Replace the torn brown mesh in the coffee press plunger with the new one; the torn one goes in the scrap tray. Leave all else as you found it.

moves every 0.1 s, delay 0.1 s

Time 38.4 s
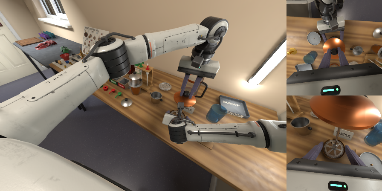C544 R557628340531564570592500460094e597549269 L556586338500600500409500542029e486530316

L501500500500500500500
hold
hold
L501500500500477500500
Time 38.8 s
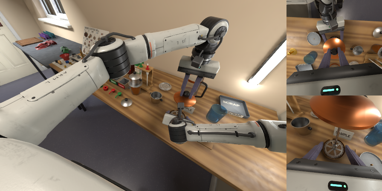C544 R557628340531564570592500460094e597549269 L556586338500600500410500543029e486529316

R500504499 L501500500500454500500e501503500
L500499500500445500500
L500499500500445500500
L500499500500444500500
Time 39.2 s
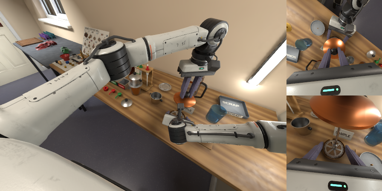C544 R557629340531564571592500460094e597550268 L557587338500600500402500480029e486531316

L500498500500444500500
L500498500500445500500
L500497500499445500500
L500497500499444500500
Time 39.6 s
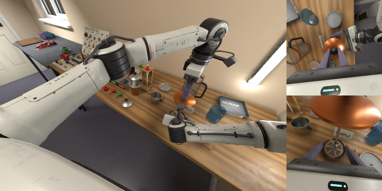C544 R557629340531564570592500460094e597550268 L557587338500600500449500414029e486531316

L500497500500444500500
L500497499500444500500
L500497500500444500500
L500497500499445500500
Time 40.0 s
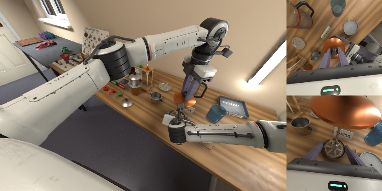C544 R557629340531564571592500460094e597550268 L556587338500600501530501405029e486531316

L500497500499445500500
L501497499500444500500
R500504499 L501497499500444500500
L500497499500444499500e501503501
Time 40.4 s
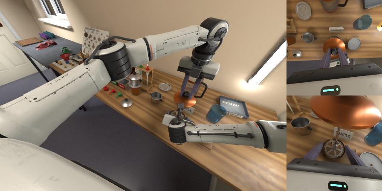C544 R557629340531564571592500460094e597550268 L557587338499600500591501458029e486531315

L500498500500444499500
L500498500500445499500
L500499500500445500500
L500501500500444500500
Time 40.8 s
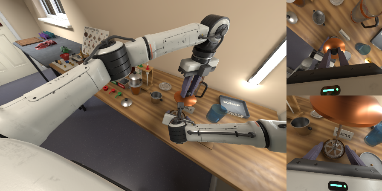C544 R557628340531564571592500460094e597549269 L557585338500600500592499539029e486531316

L500500500500448500500
L499495501499467500500
L499490501
L500489500
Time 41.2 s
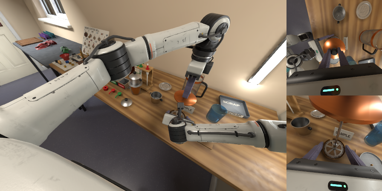C544 R557628340531564571592500460094e597549269 L556583338500600500554500584029e486531316

L501490500
L500494500
L500497500
hold
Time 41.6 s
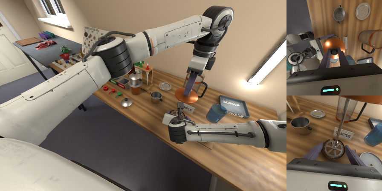C544 R557628340531564571592500460094e597549269 L557580338500600500554500584029e487529315

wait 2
R500502500499500501512
R500499500499500501510 L501500502
R500493500 L504501507
R500486500500501500475 L508503513
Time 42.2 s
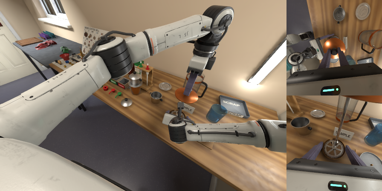C544 R557628340531564570592500460106e597549268 L557580338500600500554500584029e487529315

R500489500500502500500 L508508512501500500500
R500497499500503500460 L506512509
R500500499500504500460 L503514505
R499500499500505500463 L500512502
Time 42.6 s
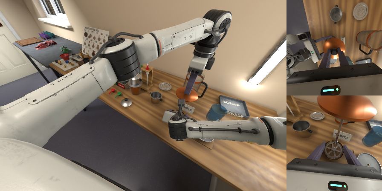C544 R557624340533564569591500457067e597547269 L560583343500600500554500584029e493529311

R499500499500504500500 L500508500
R499501499500502500500 L500503500
R500500500500501500500
R500500500
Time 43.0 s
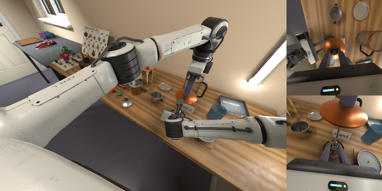C544 R557624340536564567588500453030e595548270 L560587343500600500554500584029e492531311

hold
hold
hold
R500503500 L500504499
R500506500 L499508499
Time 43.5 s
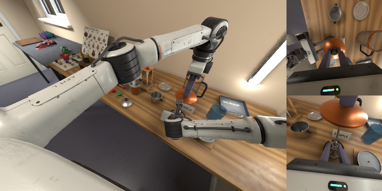C544 R556624340537564567588500452030e595548270 L560587343500600500554500584029e492531311

R500505500 L499511499
L500512500
L500515500
R500501500500500500478 L500519500
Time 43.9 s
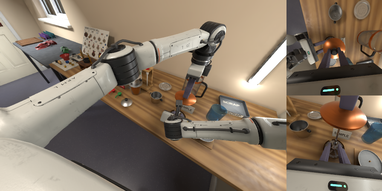C544 R557626340537564567588500452030e595550270 L560590343501600501554499584029e492532313

L499518501
hold
hold
R500501502
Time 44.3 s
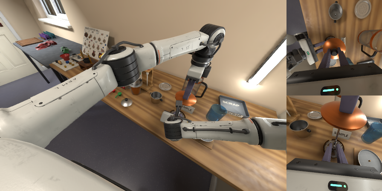C544 R557626340537564568588500452019e595550271 L560591343501600500554499584029e492533313

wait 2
R500498502
R500496502
R500493502
R500492502
R501496502
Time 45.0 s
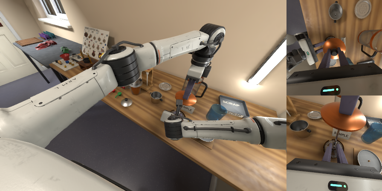C544 R556624340536564567588500452018e595549270 L560591343501600500554499584029e492533312

hold
R500501502
hold
L501501502
hold
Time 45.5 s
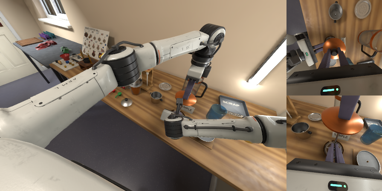C544 R557623340537564567588500452006e595548271 L560591343501600500554499584029e492533313

hold
hold
R501500500
R501500500500500500524
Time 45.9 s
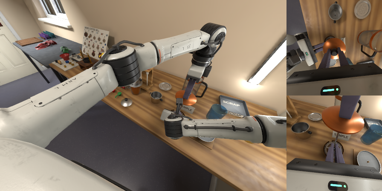C544 R556623340537564567588500452006e595548270 L560591343500600501554499584029e492533312

hold
hold
hold
hold
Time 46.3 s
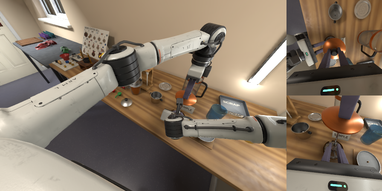C544 R556623340537564567588500452030e595548270 L560591343500600500554499584029e492533312

hold
R500501500
R500504501 L500505500
R500507502 L500509500
R500508502 L500513500
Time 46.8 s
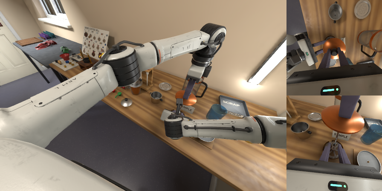C544 R557624340537564567588500452030e595548270 L560591343500600501554499584029e492533312

R500508502 L500516501
L500517501
R501503502
R501502502499501501478
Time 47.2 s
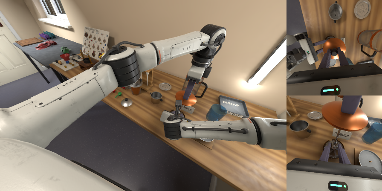C544 R557626341537564568588500452030e595550271 L561591343501600501554499584029e493533312

hold
R500502502500500500500
hold
hold
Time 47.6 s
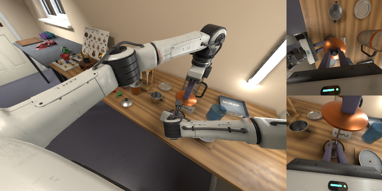C544 R557626341537564567588500452019e595550271 L561591343501600501554499584029e492533312

R501500502
R501498502
R501496502
R500494502 L499517502499500500500
hold
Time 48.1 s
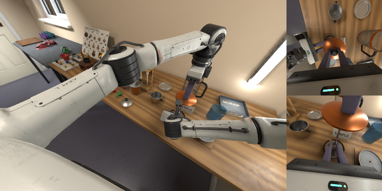C544 R557626341537565567588500452019e595550270 L561591343501600501554499584029e492533312

R500496501
hold
hold
L500522501
L499525501
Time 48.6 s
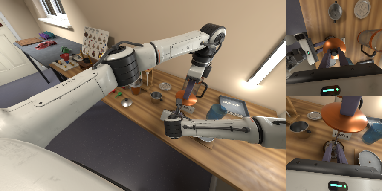C544 R557625341537565567588500452019e595549270 L561591343501600501554499584029e492533312

R500496501 L499526501
R500495501
hold
hold
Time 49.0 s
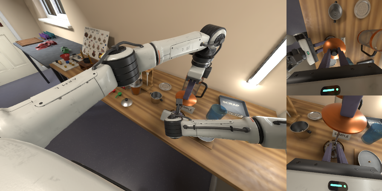C544 R557625341537565567588500452019e595549271 L561591343501600501554498584029e492533313

R500502502
hold
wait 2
L501502503499500500500
hold
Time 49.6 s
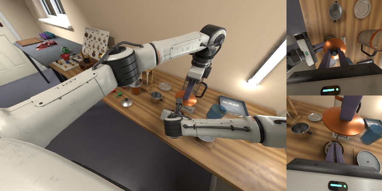C544 R557623341537564567588500452007e595549271 L561591343501600502554498584029e492534313

L501503502500500500500
hold
hold
R501501501500500500523 L500501501
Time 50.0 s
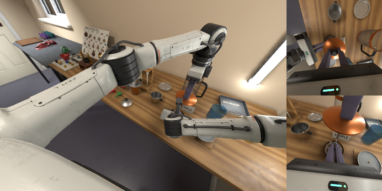C544 R556623341537564567588500452006e595548270 L561591343501600502554498584029e492533312

L499498501499500500500
L498498501499500499500
R500502500 L498498501498500499500
R500505500 L497499501498500499500
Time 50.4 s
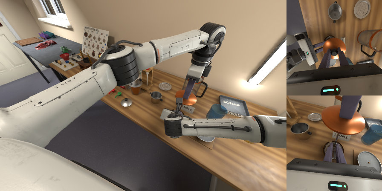C544 R556623341537564567588500452025e595548270 L560590343502600500554499584029e491533312

R500509500 L498499501499500499500
R500507501
hold
hold
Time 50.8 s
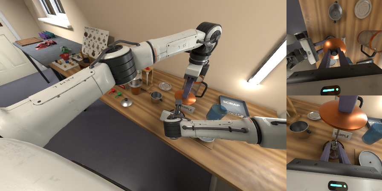C544 R556626341537564567588500452029e594550270 L559590343503600498554500584029e490533313

R500501499
hold
R500501500
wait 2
L499500500
hold
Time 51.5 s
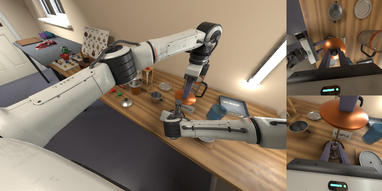C544 R556626341537564567588500452029e594550270 L559590343503600499554500584029e490533313

hold
hold
R500501499 L500501499
L500502498
L500504499
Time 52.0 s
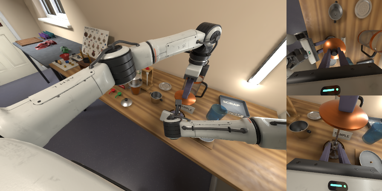C544 R556626341537564567588500452029e594550270 L559590343503600499554500584029e489533314

R500501500 L500507500
L500511500
L500515500499500500500
L500516501
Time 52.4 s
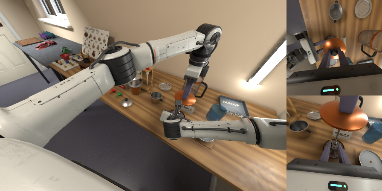C544 R556626341537564567588500452029e594550271 L559591343503600499554499584029e489534314

hold
hold
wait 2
R501501503
hold
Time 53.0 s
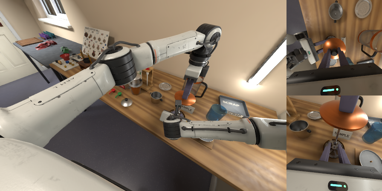C544 R556627341537564567588500452029e594551271 L560591343503600499554499584029e490534314

hold
hold
L500511501
L500506501
L500502501
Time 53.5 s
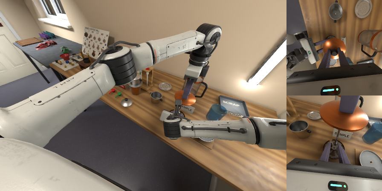C544 R556627341537564567588500452029e594550271 L559591343503600499554500584029e490534314

L500499500
L500498500
hold
hold
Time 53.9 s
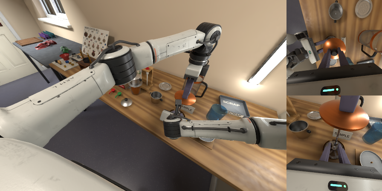C544 R556626341537564567588500452029e594550270 L559590343503600498554500584029e489533313

R500501500 L501499500
hold
hold
L500500499
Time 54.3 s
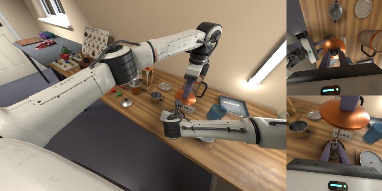C544 R556627341537564567588500452029e594550270 L559590343503600498554500584029e490533313

L501500499
hold
hold
hold
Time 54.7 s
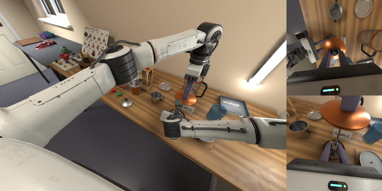C544 R556627341537564567588500452029e594550270 L560590343503600498554500584029e490533313

L500501500
L500503500
L500506500
L500509501
L500514501
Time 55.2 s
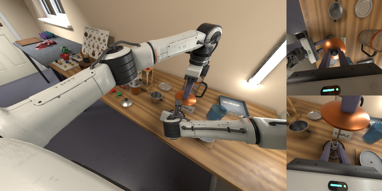C544 R556627341537564567588500452029e594550270 L560591343503600498554500584029e490533313

L500519501
L500520501
hold
hold
R501501502499500500479
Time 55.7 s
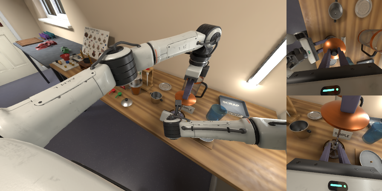C544 R557627342537564567588500452029e594551271 L560591343503600498554499584029e490534314

hold
hold
hold
hold
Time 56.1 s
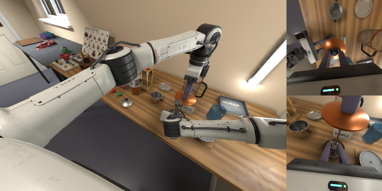C544 R557626342537564567588500452027e594550271 L560591343503600498554499584029e490534314

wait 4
R500500502
R500498502
R500497502
R500495502
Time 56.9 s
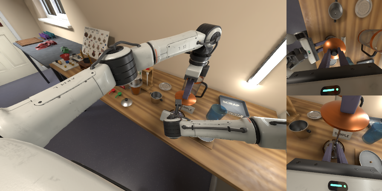C544 R557626341537565567588499452019e594550271 L560591343503600498554500584029e490534314

R500495502501500500500
R500494502 L500520501
hold
hold
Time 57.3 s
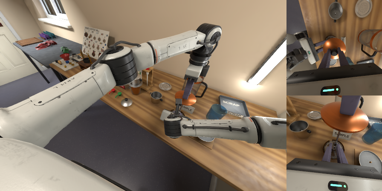C544 R557626341537565567588500452019e595550271 L560591343503600498554500584029e490534314

hold
L500522502
L500523502
R500497502 L500525501
R500497502 L501526501
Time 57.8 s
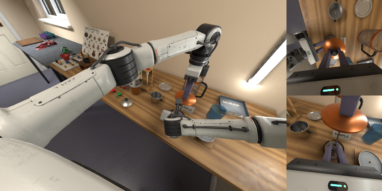C544 R557625342537565567588500452019e595550271 L560591343503600498554500584029e491534314

R500497502
R500499501 L500526502
R500504500
hold
